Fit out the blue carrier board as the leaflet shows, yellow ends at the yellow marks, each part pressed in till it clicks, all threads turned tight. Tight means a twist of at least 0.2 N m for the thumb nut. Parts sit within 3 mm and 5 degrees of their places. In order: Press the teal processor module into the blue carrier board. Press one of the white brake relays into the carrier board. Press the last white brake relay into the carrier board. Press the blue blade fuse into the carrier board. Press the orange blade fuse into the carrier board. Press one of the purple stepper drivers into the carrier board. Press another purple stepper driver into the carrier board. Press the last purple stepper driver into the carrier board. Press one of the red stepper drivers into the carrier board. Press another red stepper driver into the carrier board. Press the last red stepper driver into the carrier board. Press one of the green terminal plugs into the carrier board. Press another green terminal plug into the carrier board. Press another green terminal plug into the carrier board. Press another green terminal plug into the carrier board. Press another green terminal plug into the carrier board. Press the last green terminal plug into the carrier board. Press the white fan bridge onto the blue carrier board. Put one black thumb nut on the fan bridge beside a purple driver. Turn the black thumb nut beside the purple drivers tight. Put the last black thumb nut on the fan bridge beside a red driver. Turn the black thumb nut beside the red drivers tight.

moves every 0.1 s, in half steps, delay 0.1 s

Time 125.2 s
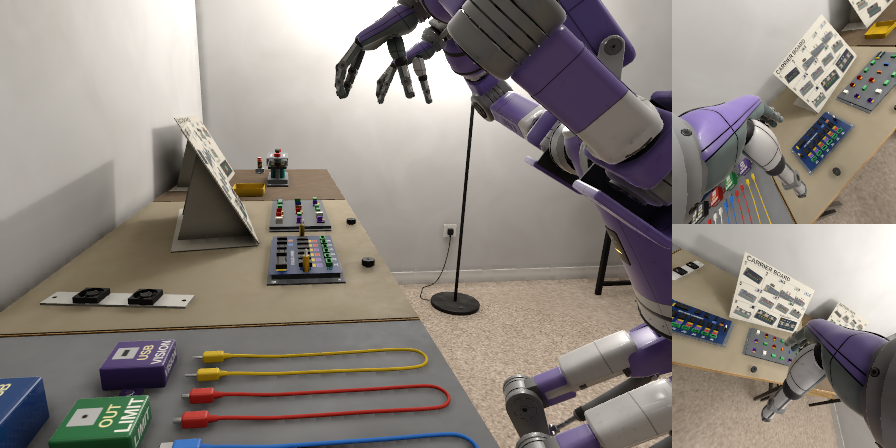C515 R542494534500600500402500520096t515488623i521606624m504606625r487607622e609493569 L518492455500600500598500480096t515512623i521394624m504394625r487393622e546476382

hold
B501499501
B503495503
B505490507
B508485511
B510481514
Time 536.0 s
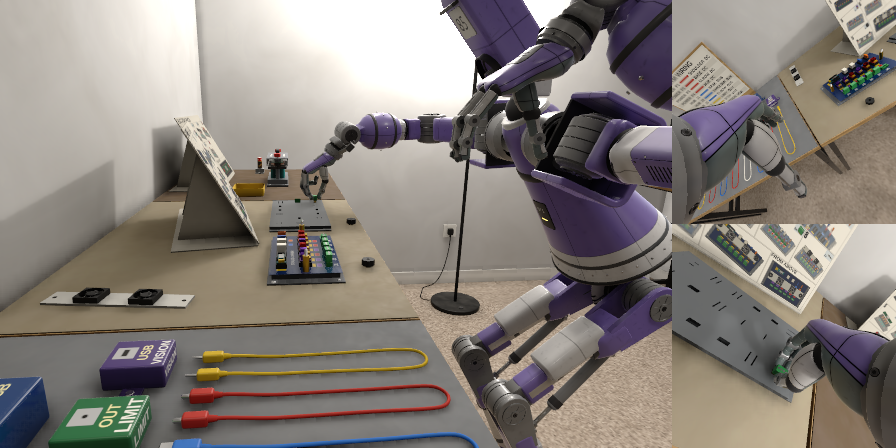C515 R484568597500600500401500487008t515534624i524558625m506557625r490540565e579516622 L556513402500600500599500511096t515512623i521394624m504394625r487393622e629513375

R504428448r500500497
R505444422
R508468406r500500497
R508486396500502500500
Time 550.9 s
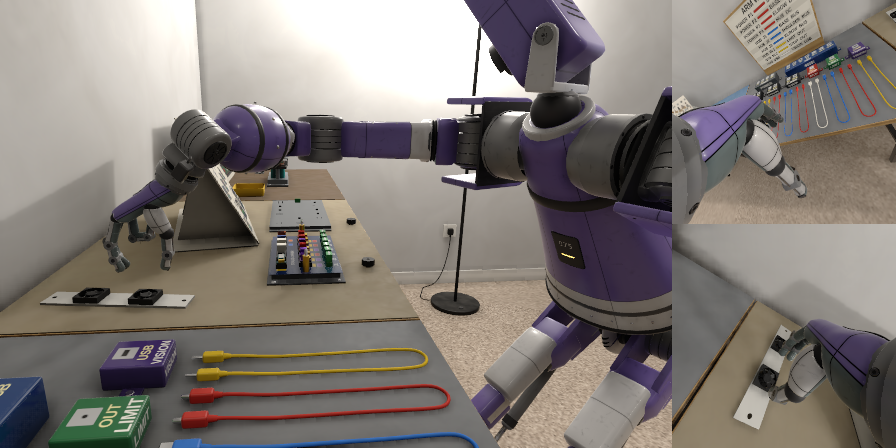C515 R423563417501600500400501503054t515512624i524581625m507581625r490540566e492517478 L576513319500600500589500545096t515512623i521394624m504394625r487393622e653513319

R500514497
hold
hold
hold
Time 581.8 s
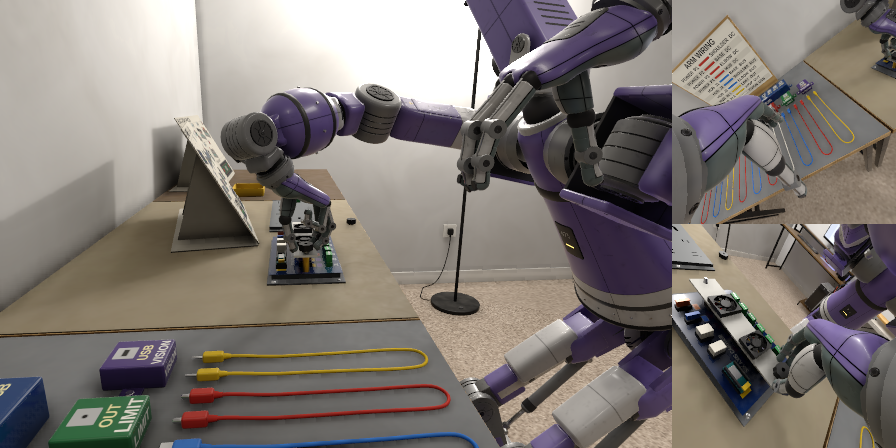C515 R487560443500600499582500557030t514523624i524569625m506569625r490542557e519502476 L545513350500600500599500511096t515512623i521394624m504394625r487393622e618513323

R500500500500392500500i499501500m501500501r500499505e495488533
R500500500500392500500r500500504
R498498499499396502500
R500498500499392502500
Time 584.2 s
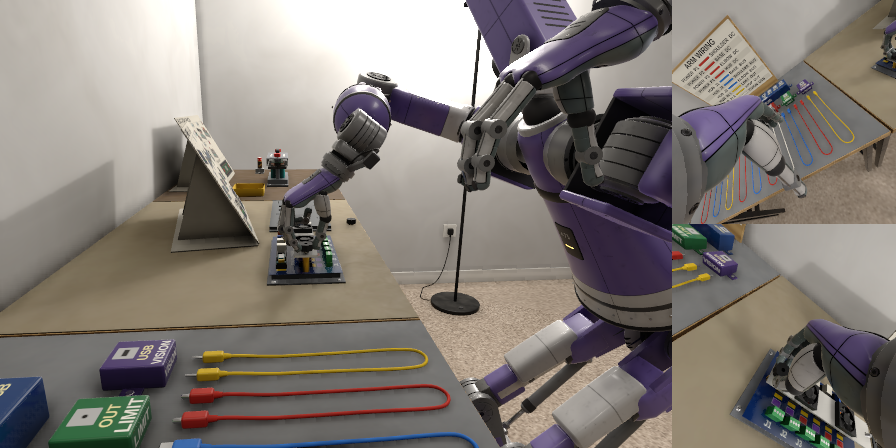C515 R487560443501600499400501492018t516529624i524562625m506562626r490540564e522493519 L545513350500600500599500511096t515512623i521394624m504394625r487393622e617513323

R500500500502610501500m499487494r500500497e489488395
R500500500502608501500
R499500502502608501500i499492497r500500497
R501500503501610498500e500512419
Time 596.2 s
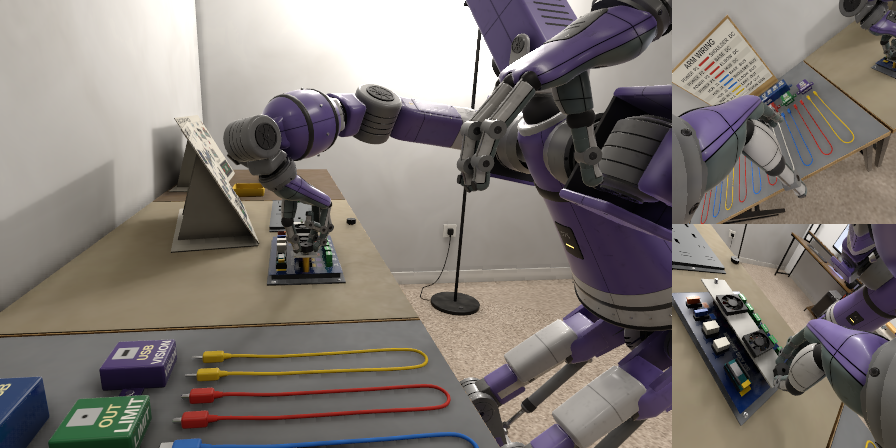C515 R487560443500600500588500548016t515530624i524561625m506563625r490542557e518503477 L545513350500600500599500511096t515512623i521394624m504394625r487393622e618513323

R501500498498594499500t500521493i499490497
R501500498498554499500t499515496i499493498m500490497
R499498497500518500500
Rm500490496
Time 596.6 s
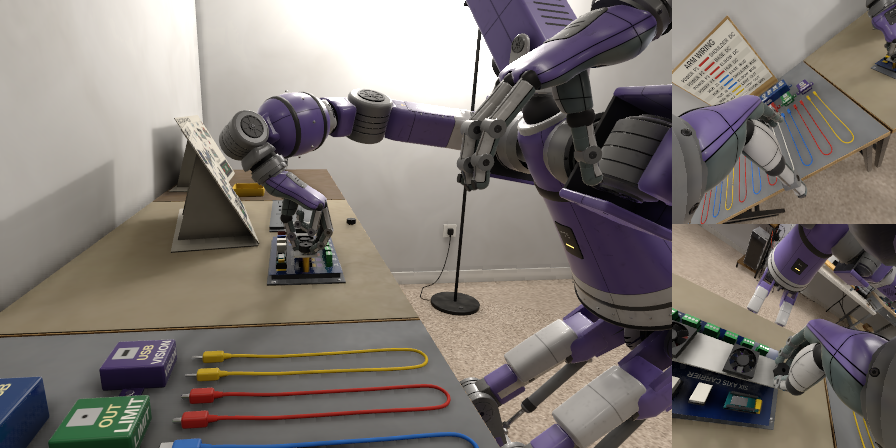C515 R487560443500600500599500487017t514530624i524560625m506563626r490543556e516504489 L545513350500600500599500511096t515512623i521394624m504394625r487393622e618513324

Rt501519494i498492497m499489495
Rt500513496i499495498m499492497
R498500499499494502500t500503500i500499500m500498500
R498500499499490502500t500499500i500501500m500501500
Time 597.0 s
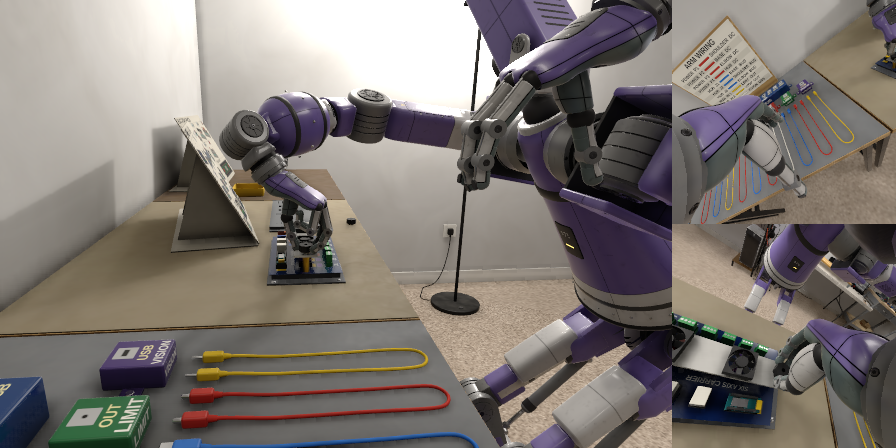C515 R487560443500600500599500485017t514530624i524561625m506563626r490543556e516504489 L545513350500600500599500511096t515512623i521394624m504394625r487393622e618513323

R500500500500490500500t500498500i500501500m500501500
R500500500500478500500t499498500i500502500m500502500
R498500499500442500500t499498500i500502500m500503500
R500500500502408501500t500494500i500508500m500507500r500499502
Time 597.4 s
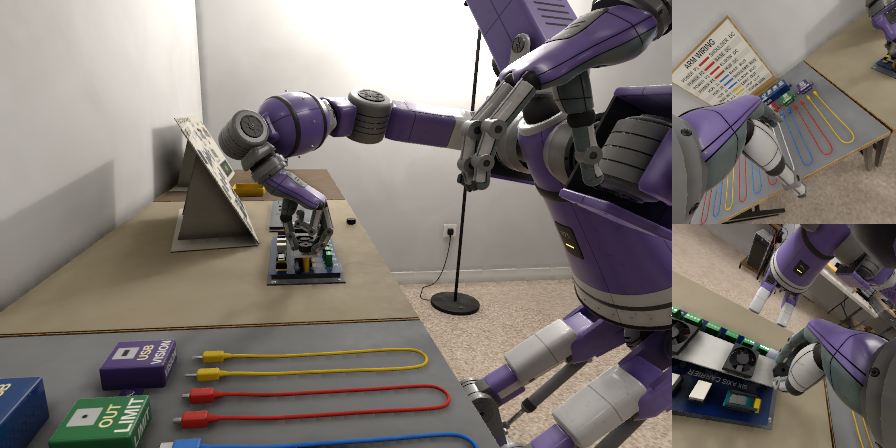C515 R487560443500600500600500494022t515527624i525563626m506565626r490543556e516504487 L545513350500600500599500511096t515512623i521394624m504394625r487393622e618513323

R501502498502396501500t500495500m500506499r500499505e515486439
R500500500502390501500t501497500i499506500m500504499r500498508
R501498503502394501500i499502500m500501499r500498506
R501500503502392501500r500499505e497484516
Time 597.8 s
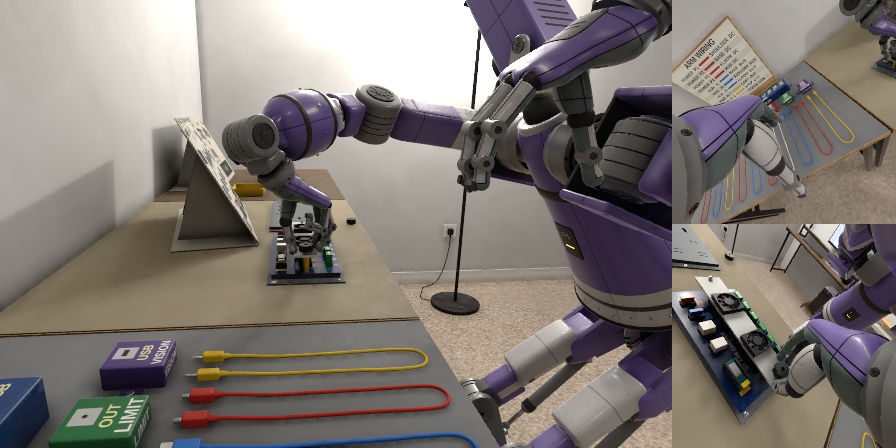C515 R487560443500600499579500561033t514522625i525571626m506571626r490541560e519502475 L545513350500600500599500511096t515512623i521394624m504394625r487393622e618513323

R499500502502392501500e492494534
R498500499500392500500r500500502
R498498499500394500500
R500500500500392500500
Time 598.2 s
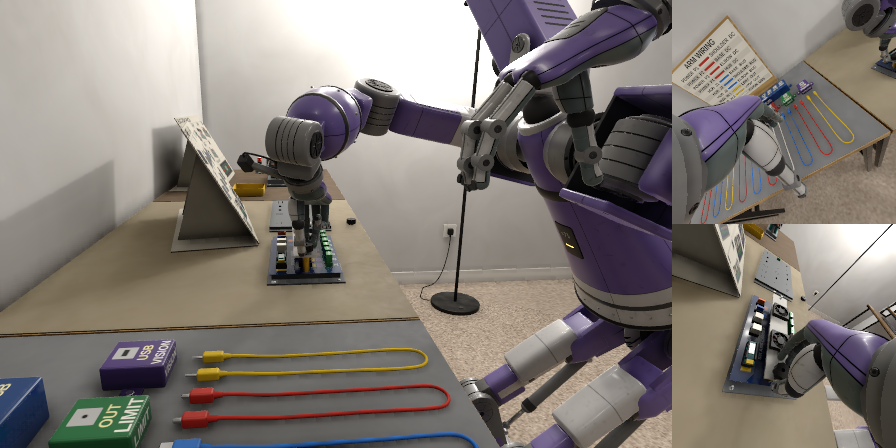C515 R487560443500600500512500599033t515523625i524571626m506571625r490540565e518498481 L545513350500600500599500511096t515512623i521394624m504394625r487393622e618513324

R502500501500394500500
R502500501500394500500
R500498500500394500500
R500500500500394500500
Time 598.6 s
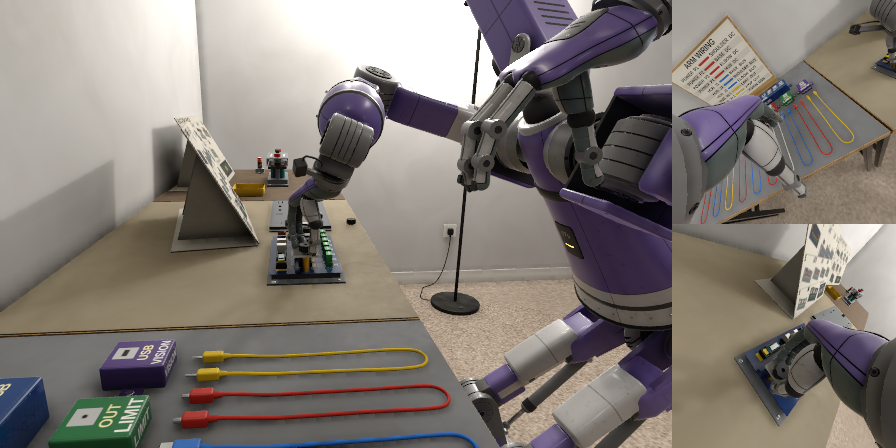C515 R487560443500600500430500571033t515523625i524571626m506571625r490540566e519490498 L545513350500600500599500511096t515512623i521394624m504394625r487393622e618513324

R500500500500394500500
R502500501499392497500e518494595
R502500501499392497500
R499500502498396499500t500505500i500495500m500496500
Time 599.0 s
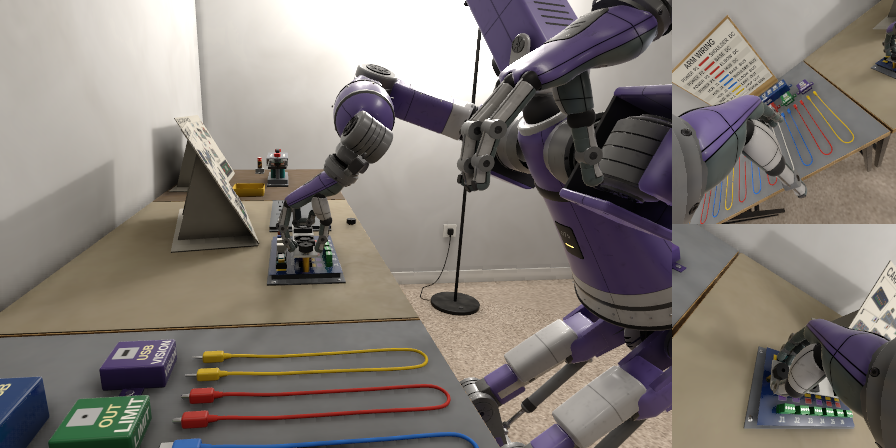C515 R487560443500600501400500510033t515523625i524571626m506571625r490540566e521489512 L545513350500600500599500511096t515512623i521394624m504394625r487393622e618513324

R499500502498400499500t500506500i500494500m500495500
R499500502498408499500i500494500m500495500
R497500501497440501500t500505500i500494500m500495500e514506534
R496500500498474499500t500505500i500494500m500495500
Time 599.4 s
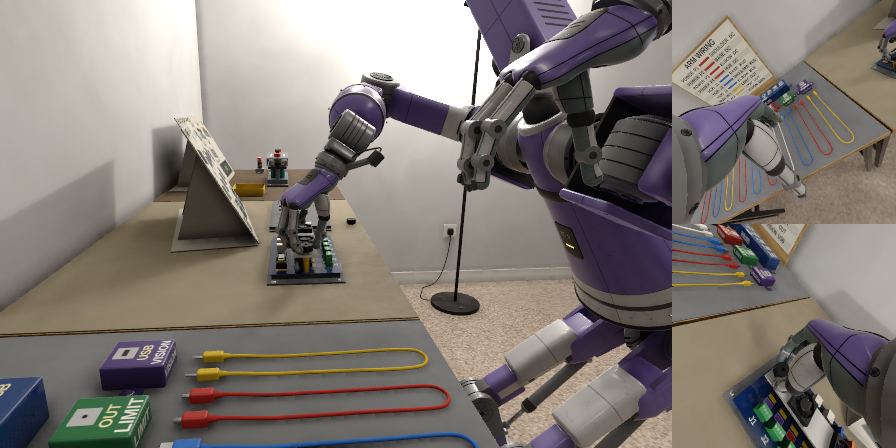C515 R488560443500600501420501440024t515528625i524566626m506567625r490540566e525493528 L545513350500600500599500511096t515512623i521394624m504394625r487393622e618513323

R498500499499496497500t500500499i500494500m500495500
R498502499499512497500t500502499i499497499m500499499e496508498
R500502500500550500500t501511497i499495498m500496498r500500499e487516484
R502502501500588500500t502521494i498492497m500493497r500500497
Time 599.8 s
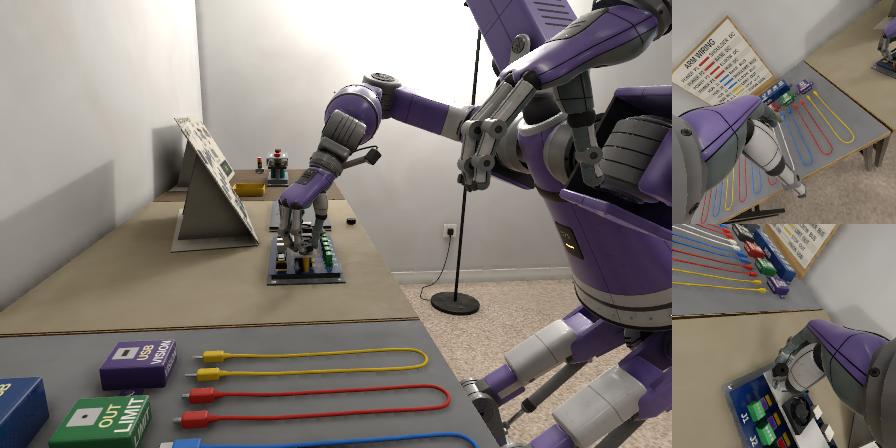C515 R487560443500600500425500434020t515527625i524562626m506563626r490540566e526493530 L545513350500600500599500511096t515512623i521394624m504394625r487393622e618513323

R500500500500606500500t502525492i498488496m499490496
R498500499500610500500t503523492m499489496r500500497
R497500501502610501500m499489495r500500497
R497500501502610501500e483488397
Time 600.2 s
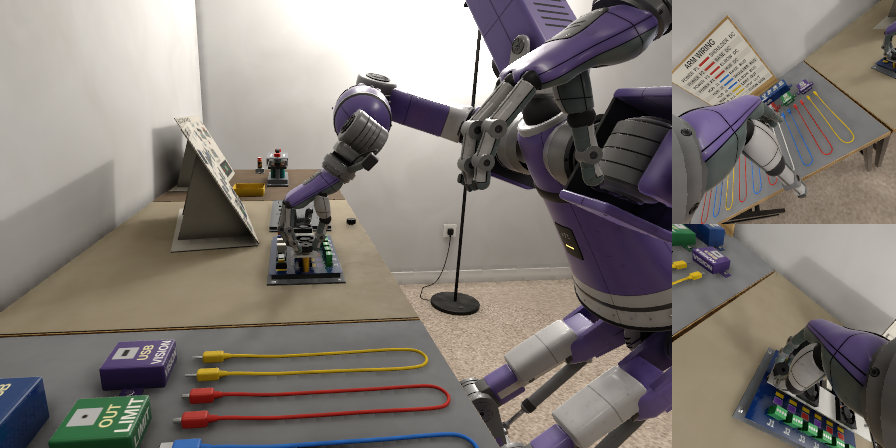C515 R487560443501600499400501498017t514530624i524561625m506564625r490540563e521493517 L545513350500600500599500511096t515512623i521394624m504394625r487393622e617514323

R499500502502610501500r500500497e490488396
R499500502502608501500
R499500502503612499500m500490496r500501497
R499500502501608498500e503508418
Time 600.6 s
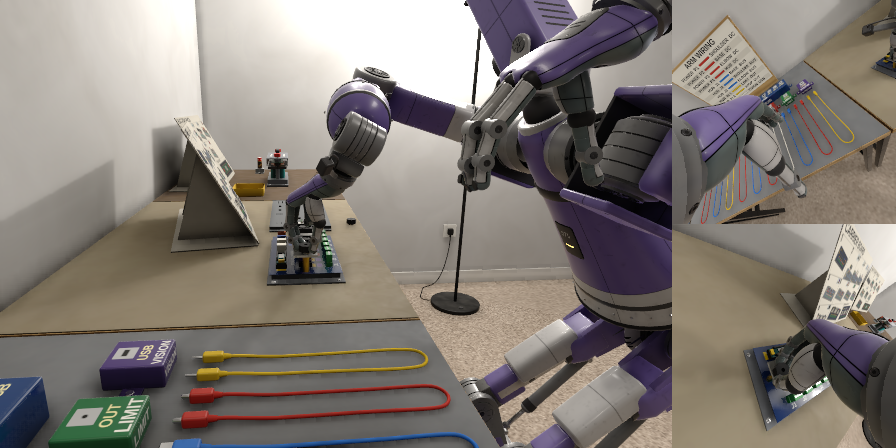C515 R487560443500600499437500578017t515530624i524561625m506563625r490540559e518494492 L545513350500600500599500511096t515512623i521394624m504394625r487393622e618513323

R499500502500608500500e508500425
R500500500502608501500r500501498e509510434
R500500500500610500500e500536454
R500500500500608500500
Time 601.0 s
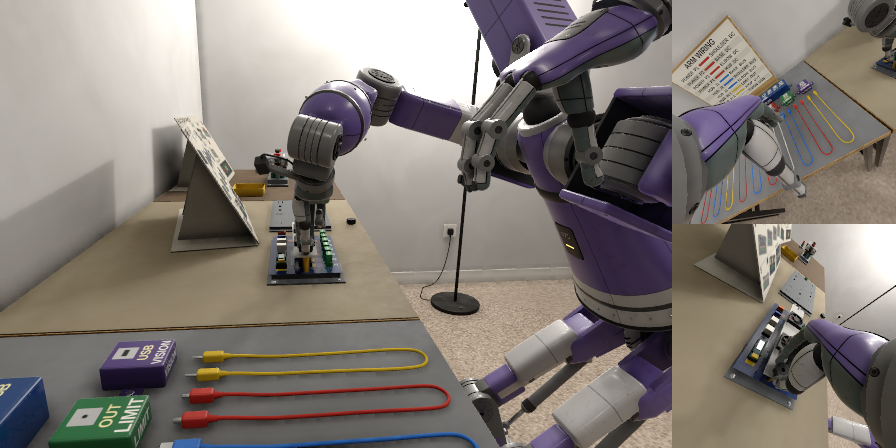C515 R487560443500600500502500600017t515530624i524561625m506563625r490541557e519495481 L545513350500600500599500511096t515512623i521394624m504394625r487393622e617513323

R501500503500608500500r499501499e501526472 Le500500500
R502500501500610500500
R500500500499606502500
R500500500500606500500
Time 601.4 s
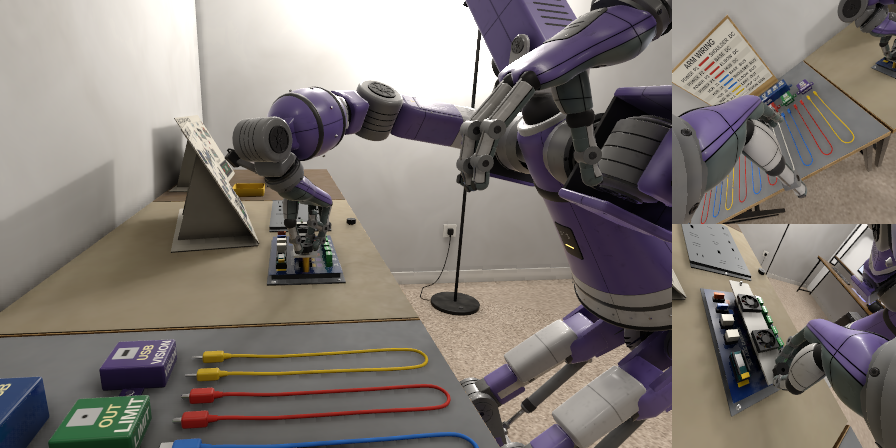C515 R487560443500600500574500567017t515530624i524561625m506563625r490543555e519502476 L545513350500600500599500511096t515512623i521394624m504394625r487393622e617513323

R500500500500608500500
R500500500500602500500e487492571
R500500500500568500500t503520494i498490497m500492497
Rt503522492i498489496m500491496
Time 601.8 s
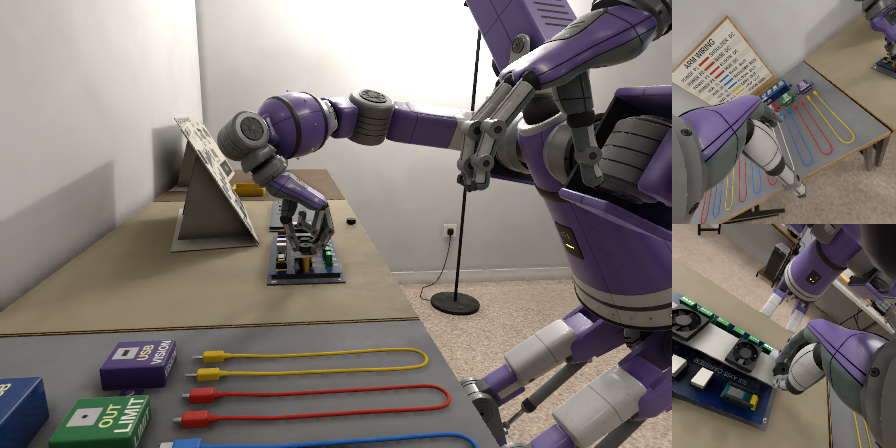C515 R487560443500600500600500496017t515530624i524561625m506563625r489543555e516504486 L545513350500600500599500511096t515512623i521394624m504394625r487393622e617514323

Rt503516495i498492497m500493497
hold
Rt502512497i498494498m500495498
R500500500500496500500t500504499i500498499m500498499
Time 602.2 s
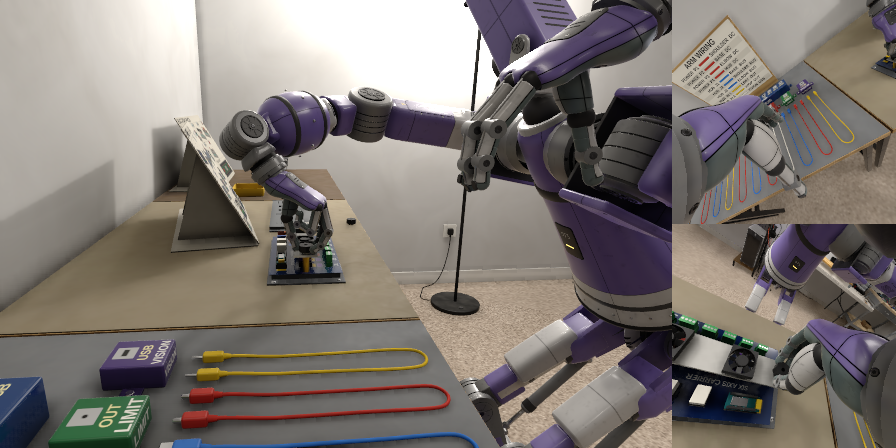C515 R487560443500600500599500486017t515530624i524561625m506563625r489543555e516503489 L545513350500600500599500511096t515512623i521394624m504394625r487393622e617514323

R500500500500494500500t500499500i501500500m500501500
R500500500500492500500t500499500i500501500m500501500
R500500500500484500500t500499500i500501500m500502500
R500500500500452500500t500498500i500502500m500502500
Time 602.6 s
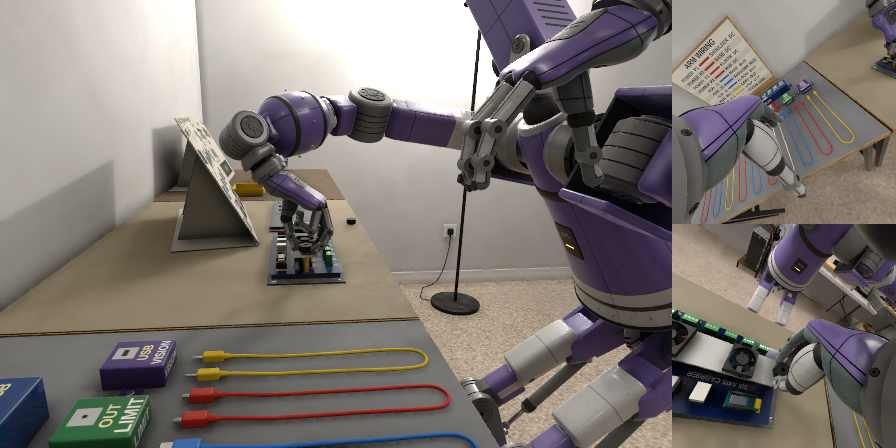C515 R487560443500600500599500490020t515528625i525563626m506565625r489543555e516503488 L545513350500600500599500511096t515512623i521394624m504394625r487393622e617514323

R500500500500416500500t500495500i500507500m500505500r500499502
R501500498500396500500t499494500i500508500m500505500r500499505
R501500498502390501500t500496500i499506500r501498508e513478454
R500500500502390501500r501498506
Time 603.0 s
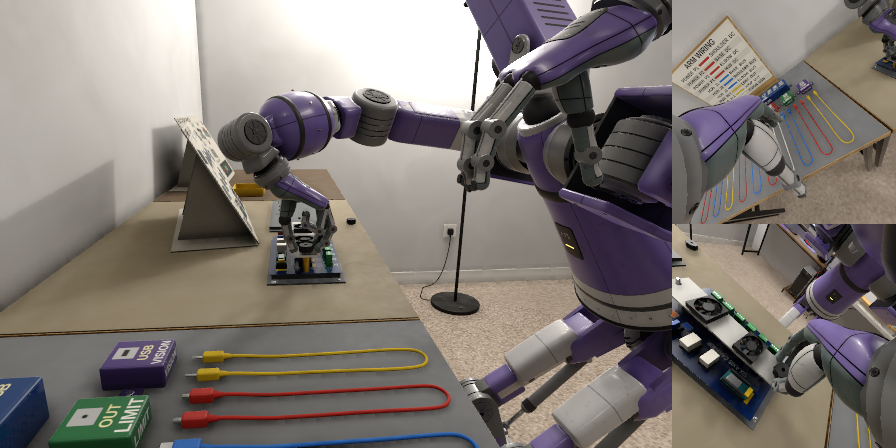C515 R487561443500600499592500540030t515524625i525569626m506569625r489542557e518504478 L545513350500600500599500511096t515512623i521394624m504394625r487393622e617514323

R501498503502392501500r501499505e501480509 Le500498500
R499498502500394500500r500500503e492494534
R498500499500394500500
R501500498500394500500t500501500
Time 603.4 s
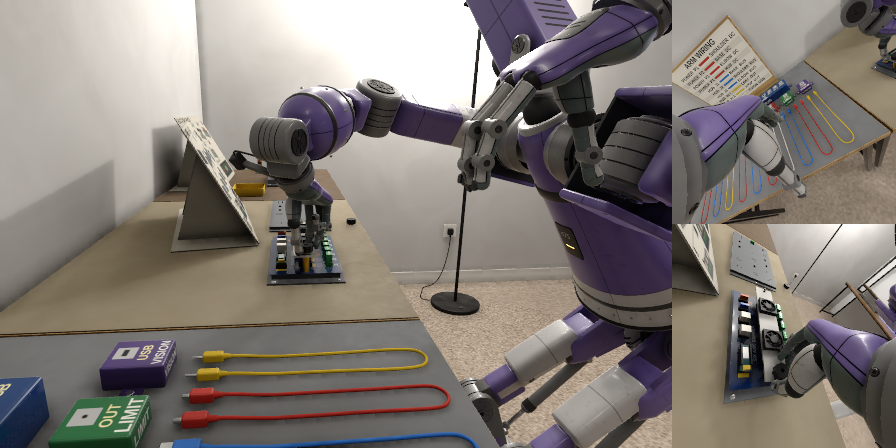C515 R487560443500600500534500594034t515522625i524571626m506571625r490540565e519500479 L545513350500600500599500511096t515512623i521394624m504394625r487393622e617514323

R501498498500394500500r500500501
R500500500500394500500
R499500502500394500500
R502500501500396500500
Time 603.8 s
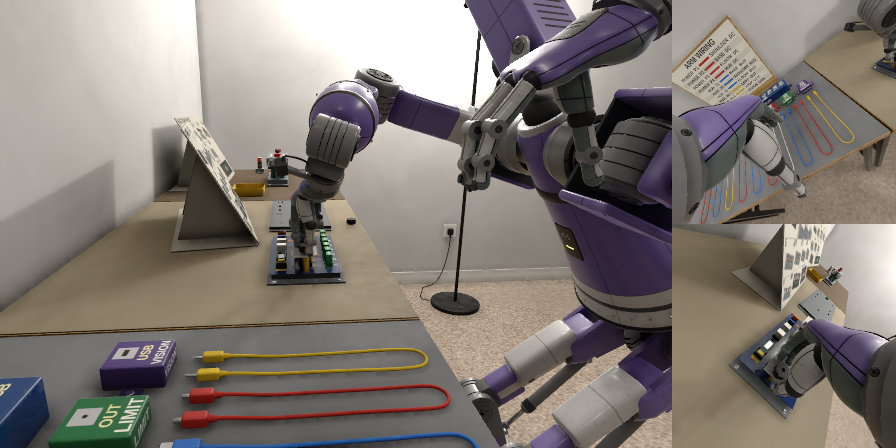C515 R487560443500600500457500590033t515523625i524571626m506571625r490540566e518493489 L545513350500600500599500511096t515512623i521394624m504394625r487393622e617514323

R502500501500392500500
R502500501500394500500
R500500500498396499500e515496596
R500500500498392499500
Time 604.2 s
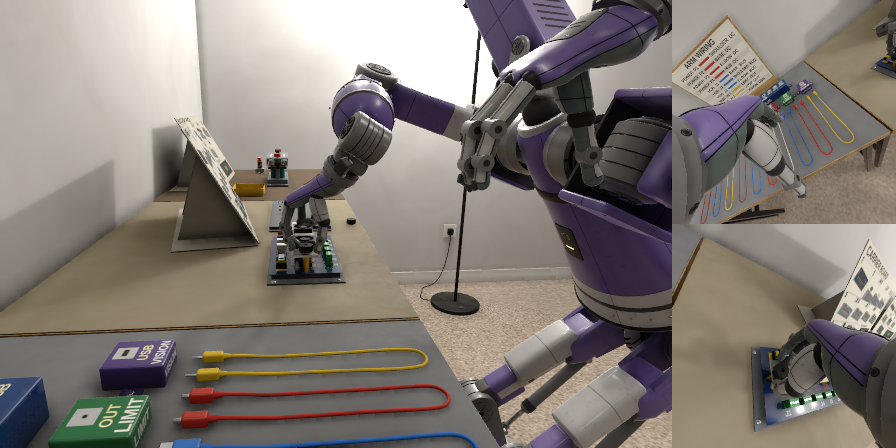C515 R487560443500600500406500534033t515523625i524571626m506571625r490540566e520490506 L545513350500600500599500511096t515512623i521394624m504394625r487393622e617514323

R499500502498394499500t500503500i500497500m500497500
R499502502501398498500t500505500i500494500m500495500
R499502502498406499500t500505500e520518561
R497500501498434499500t500505500i500494500m500495500
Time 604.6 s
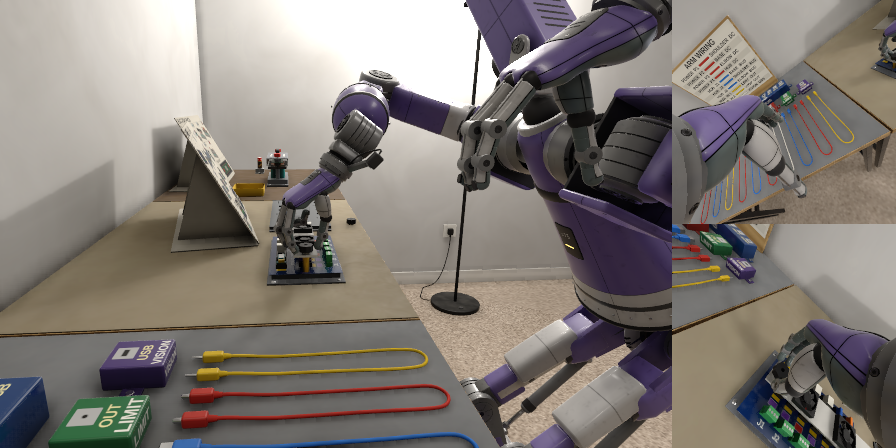C515 R487560443500600501410500457028t515525625i524569626m506568625r490540566e524492525 L545513350500600500599500511096t515512623i521394624m504394625r487393622e617514323

R497498501498468499500t500505500i500494500m500495500
Rt499500500i500494500m500495500
R497502501498506499500t500502499i500498499m500499499
R499502502499542497500t500511497i499495498m500496498r500500498e490512487
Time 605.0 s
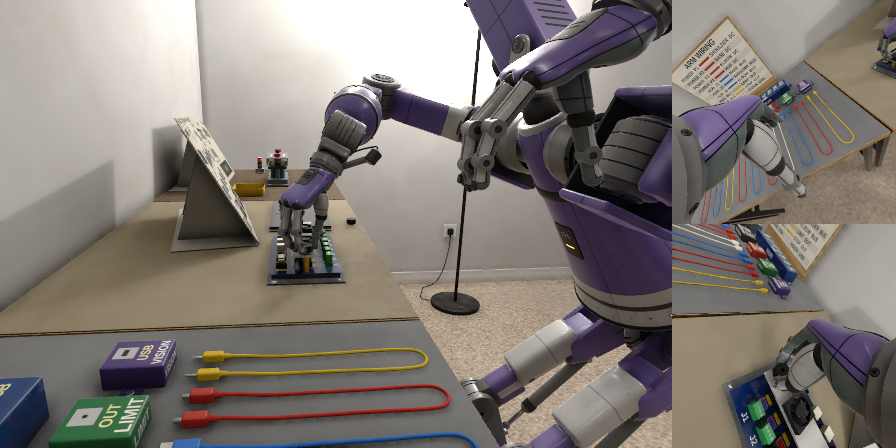C515 R487560443500600501428500431020t516528625i524563626m506564626r490540566e526493530 L545513350500600500599500511096t515512623i521394624m504394625r487393622e617513323

R499502502501582498500t501521494i498492497m500493497r500500497
R500502500500606500500t502524492i498489496m499489495
R498500499501610503500t502522492r500500497
R497500501502612501500t502522492i498488496m499488495r500500497
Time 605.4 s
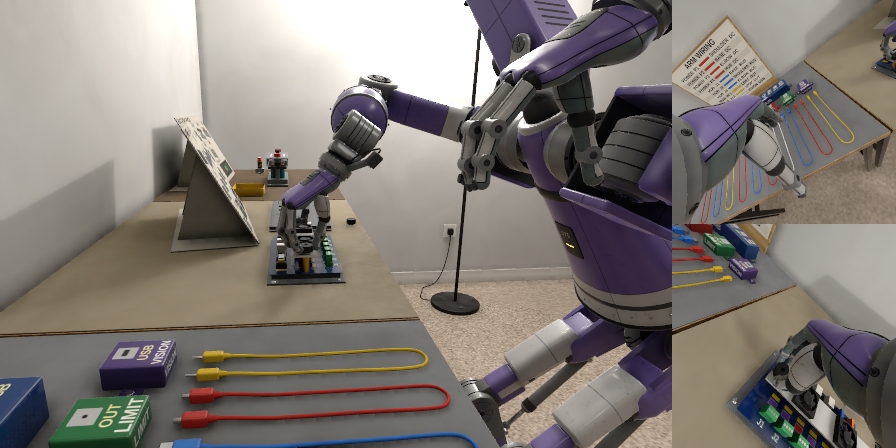C515 R487560443501600500404501474017t515530624i524562625m506564625r490540564e523494523 L545513350500600500599500511096t515512623i521394624m504394625r487393622e618513323

R497500501500612500500m500489496e481494398
R499500502500612500500r500500497e489492399
R499500502502610501500
R499500502502610501500e495514411
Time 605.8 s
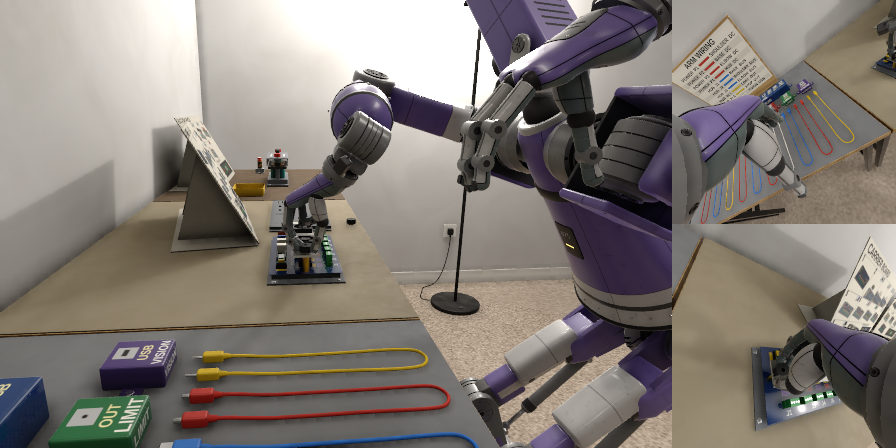C515 R487560443500600499414501552017t515530624i524561625m506563625r490540560e519492502 L545513350500600500599500511096t515512623i521394624m504394625r487393622e618513323

R499500502502610501500t503523492i498490497r500501497e503504416
R500500500500608500500e508500425
R500500500500608500500e507512438
R500500500500610500500r500501499
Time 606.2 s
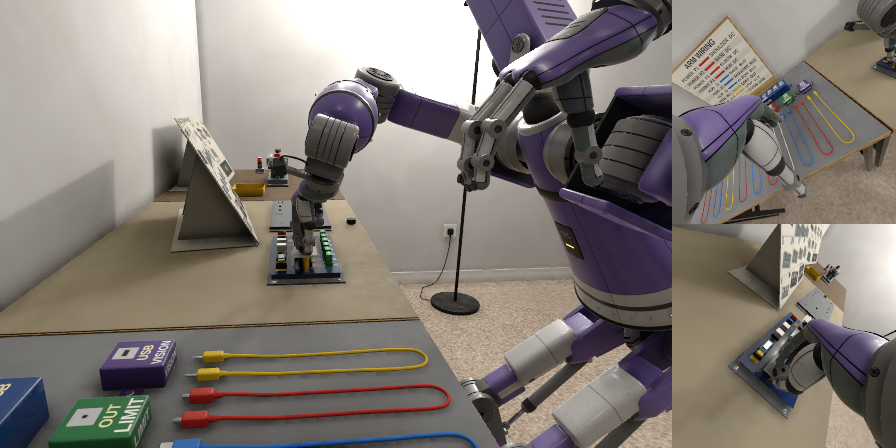C515 R487560443500600500478500597017t515530624i524561625m506563625r490541557e519494485 L545513350500600500599500511096t515512623i521394624m504394625r487393622e617513323

R500500500500608500500
R500500500500606500500e499530471
R500502500500608500500e501520478
R500500500500606500500
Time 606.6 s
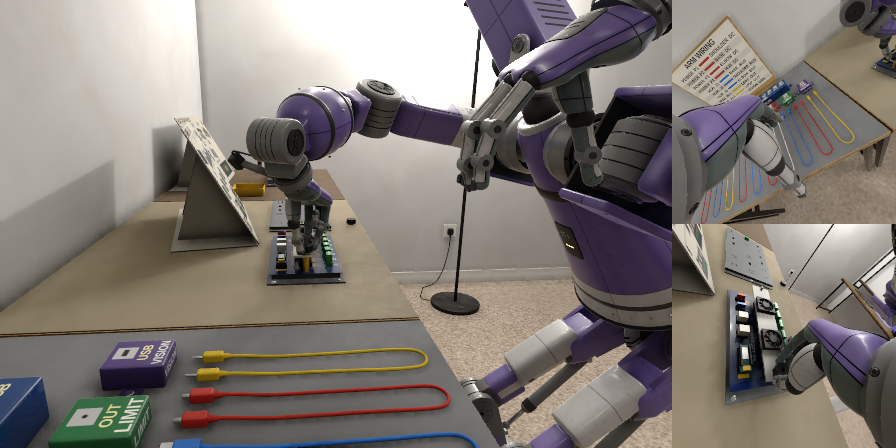C515 R487560443500600500556500583017t515530624i524561625m506563625r490542556e519500476 L545513350500600500599500511096t515512623i521394624m504394625r487393622e618513323

R500500500500608500500
R500502500500610500500
R500500500500606500500
R500500500500572500500
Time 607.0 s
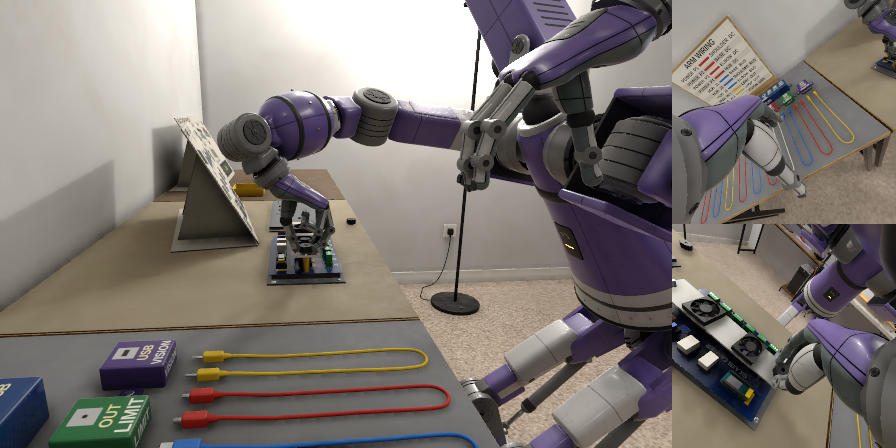C515 R487561443500600500598500518017t516530624i524562625m506563625r490542556e517504481 L545513350500600500599500511096t515512623i521394624m504394625r487393622e617514323

R500500500498530499500
hold
hold
R500500500500496500500t502520494i498491497m500491496r500501500
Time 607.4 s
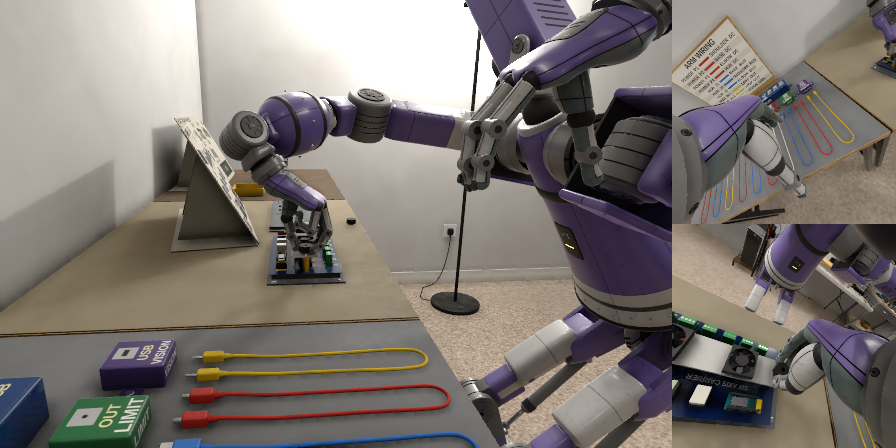C515 R487561443500600500599500485017t516530624i524561625m506563625r490542556e516504489 L545513350500600500599500511096t515512623i521394624m504394625r487393622e617514323

R500500500500492500500t501508498i499496499m500496499
R500500500500492500500t500499500i500501500m500501500r500499500
R500500500500486500500t500499500r500499500
R500502500499452502500t500499500i500502500m500502500
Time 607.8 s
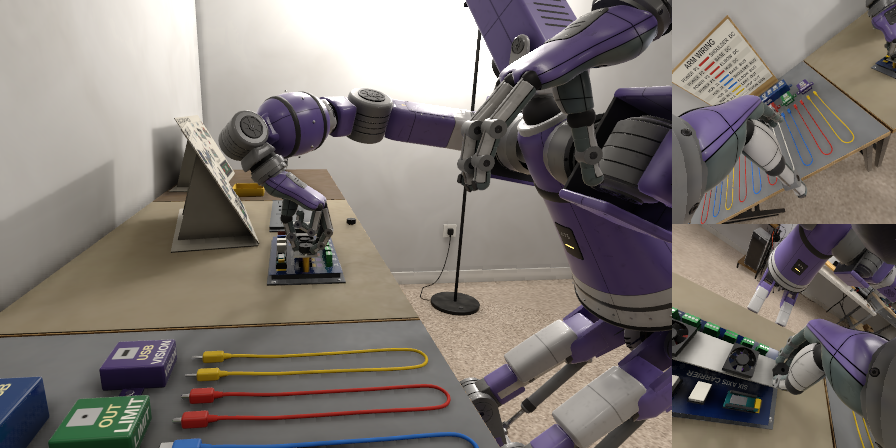C515 R487560443500600500599500490019t516529624i524562626m506563625r490543556e516504488 L545513350500600500599500511096t515512623i521394624m504394625r487393622e617514323

R500502500501414503500t500498500i500502500m500502500
R501500498502394501500t499496500i500505500m500505500
R501500498503392499500t499494500i500508500m500506500r500499505e516478452
R500500500502392501500t499496500i500506500r500498506e511472481 Le499502497
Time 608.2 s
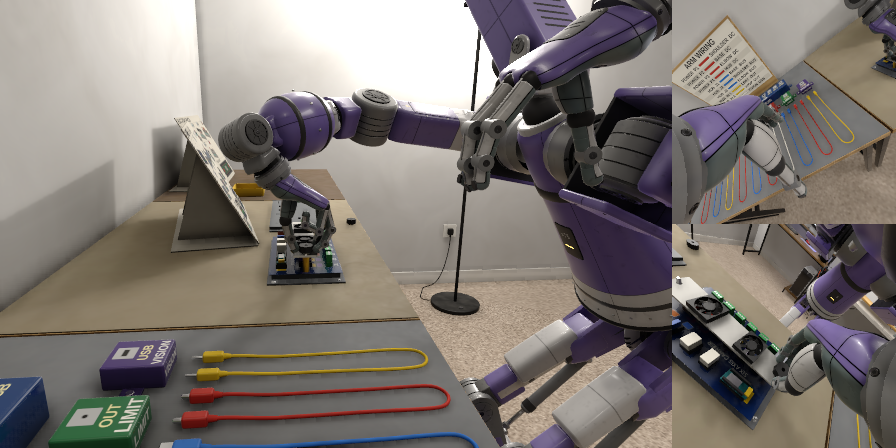C515 R487561443500600499591501541024t516526625i524566626m506566625r490542556e518504478 L545513350500600500599500511096t515512623i521394624m504394625r487393622e617514323

R499500502502392501500i500503500m500502500r500498506e501480509
R499498502500394500500r500499505e494488530
R500500500500394500500r500500504
R500500500500394500500
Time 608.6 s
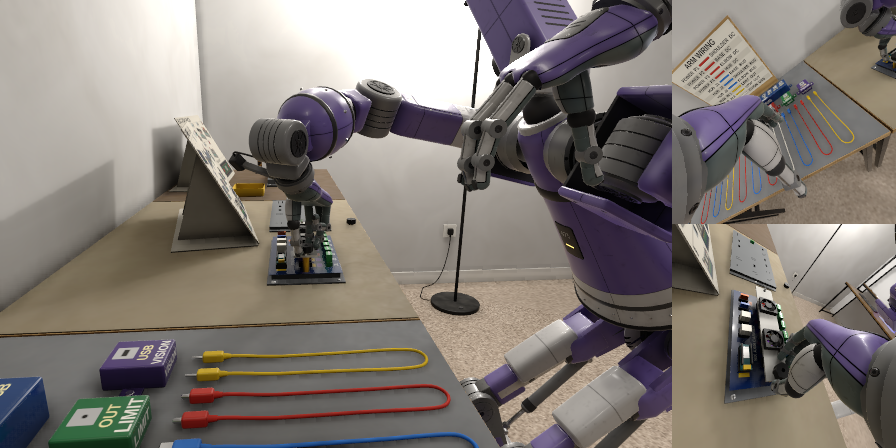C515 R487561443500600500534500594033t515522625i524571626m506571625r490540563e518500478 L545513350500600500599500511096t515512623i521394624m504394625r487393622e617514323

R500498500500394500500
R500498500500394500500
R500500500500396500500
R500500500500396500500
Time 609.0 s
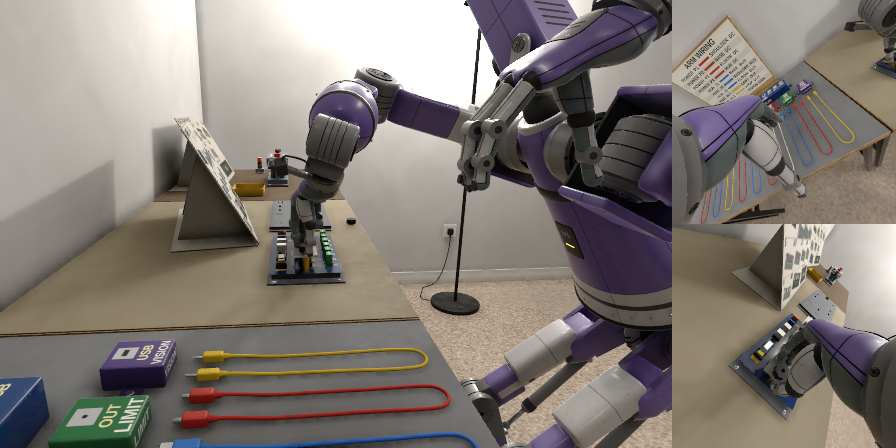C515 R487561443500600500457500590034t515522625i524571626m506571625r490540566e518493489 L545513350500600500599500511096t515512623i521394624m504394625r487393622e617513323

R502500501500396500500
R502500501500394500500
R502500501500394500500
R500500500498396499500
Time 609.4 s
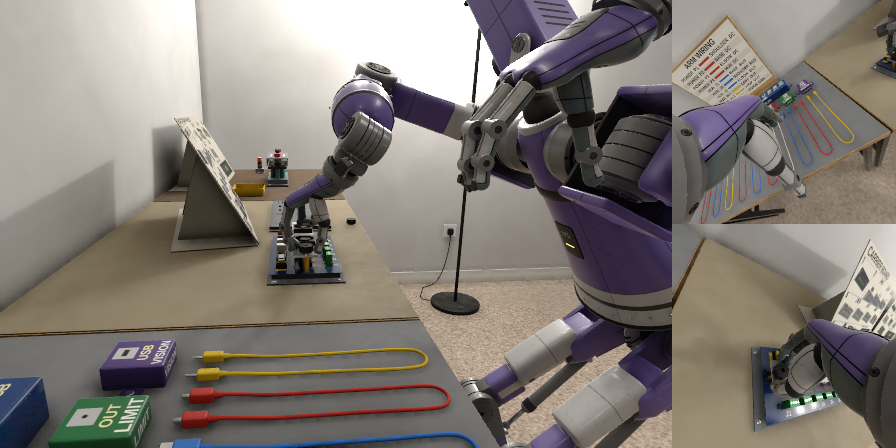C515 R487561443500600500405500532034t515522625i524571626m506571625r490540566e520489506 L545513350500600500599500511096t515512623i521394624m504394625r487393622e618513323

R499500502499394497500t500503500i500496500m500497500e523514597
R499502502499400497500t500506500i500493500m500495500
R499500502498404499500m500495500
R497500501497434501500t500505500i500493500m500495500e514512539
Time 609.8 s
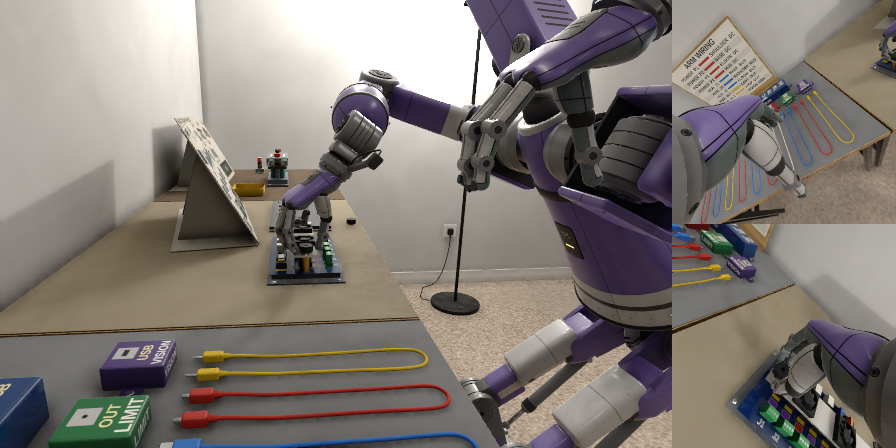C515 R487561443500600501410501457028t515525625i524568626m506569625r490540566e524492525 L545513350500600500599500511096t515512623i521394624m504394625r487393622e617514323

R496500500497470501500t500505500i500493500m500495500
R498500499t499500500i500493500m500495500
R500500500499506497500i500498499m500494500
R499502502499542497500t501512497i498493498m500496498e490512487
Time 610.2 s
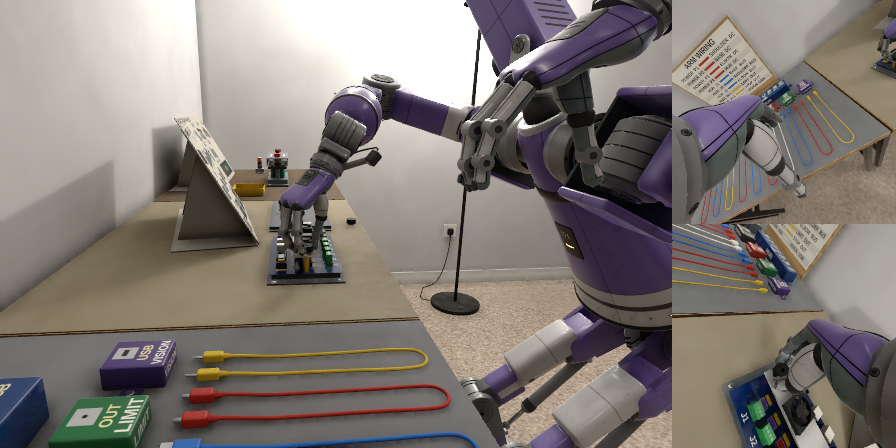C515 R487560443499600500427499431020t515528625i524562627m506563626r490540566e526493530 L545513350500600500599500511096t515512623i521394624m504394625r487393622e617514323

R499502502501582498500t502525492i497487495m500490495r500500497
R500502500500606500500t504535485i496481492m499485491
R500500500502610501500m499484492r500500497
R499500502502608501500t504534485i497481492m499483492r500500497
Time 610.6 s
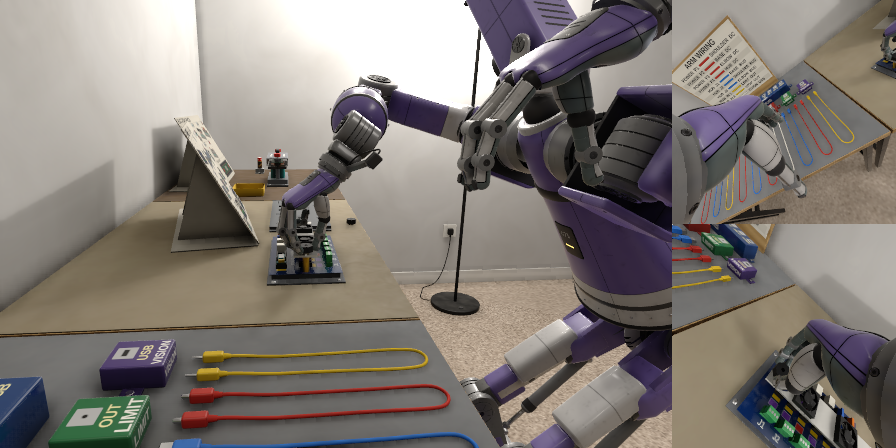C515 R487561443501600500403501475017t515530624i524561626m507563625r490540563e522494522 L545513350500600500599500511096t515512623i521394624m504394625r487393622e617514323

R499500502500610500500t504533486e483490399
R499500502500610500500i497481493r500500497e490490398
R500500500502610501500
R500500500502610501500i496483493r500501497
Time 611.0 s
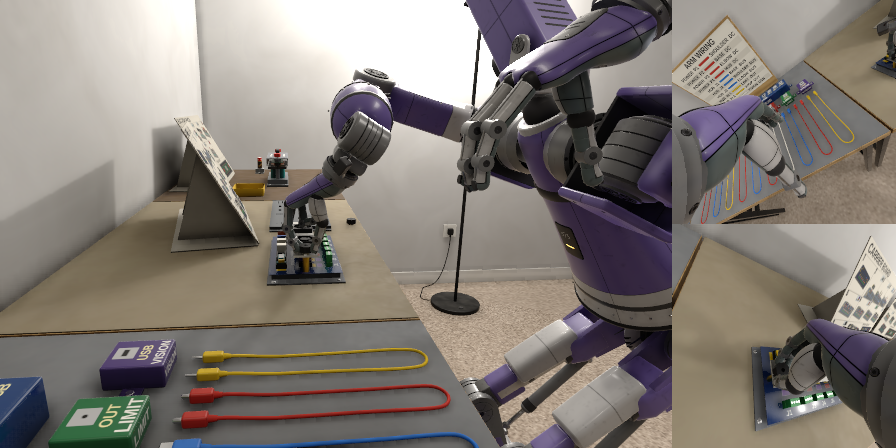C515 R487561443501600499414501551016t515530624i525560625m508562625r490540560e519492502 L545513350500600500599500511096t515512623i521394624m504394625r487393622e617514323

R502500501502608501500e503506418
R502500501500608500500e507500423
R500500500500608500500t506534485r500501498e507510433
R500498500500610500500e499538452
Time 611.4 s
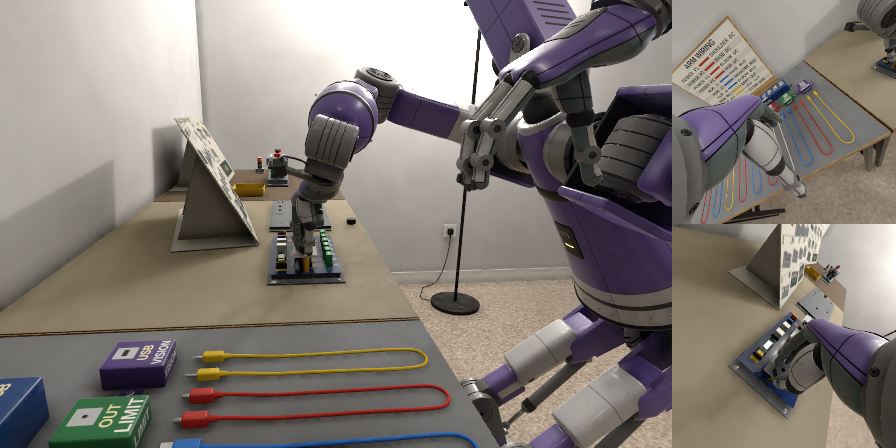C515 R487561443500600500478500597016t514530624i525560626m508563625r490541557e519494485 L545513350500600500599500511096t515512623i521394624m504394625r487393622e617513323

R500500500500608500500
R500500500500606500500r500501499e502524470
R500500500500608500500
R500498500499606502500
